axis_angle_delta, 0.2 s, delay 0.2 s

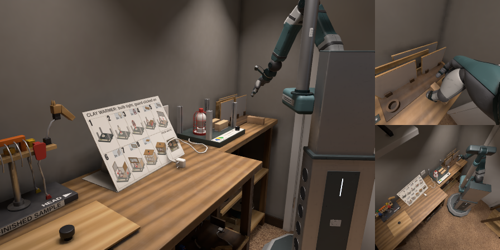R 500 278 193, -4 47 -88, 99 -11 -11, 29, tips 15 16 124, 15 77 125, 6 43 74. Base. Camera -1246 591 471, 96 5 -27, 6 -100 0

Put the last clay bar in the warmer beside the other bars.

position: 2.1 -3.2 -5.1; rotation: 0.38 0.08 -0.92 9.0; thumb: 0.0 0.0 0.0; index: 0.0 0.1 0.0; middle: 0.0 0.0 0.0
base: 0.0 0.0 0.0
